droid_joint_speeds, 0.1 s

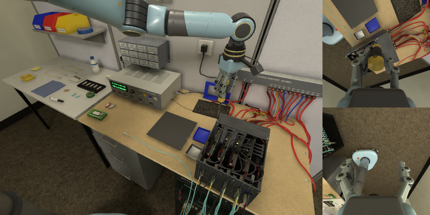R joints 28 0 81 0 -113 0, 507 -241 1056, -6 0 -100, 0 -100 0, 104. L joints 8 60 66 59 -85 127, 361 673 1057, 0 0 -100, 54 84 0, 32. Torso joints 692. Camera 423 132 1419, -42 63 -65, 86 51 -6

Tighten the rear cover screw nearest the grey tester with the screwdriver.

[0.01, 0.00, -0.03, 0.01, 0.01, 0.00, 0.00, 0.15, -0.09, -0.10, -0.15, -0.08, 1.96, 1.00, 0.000]
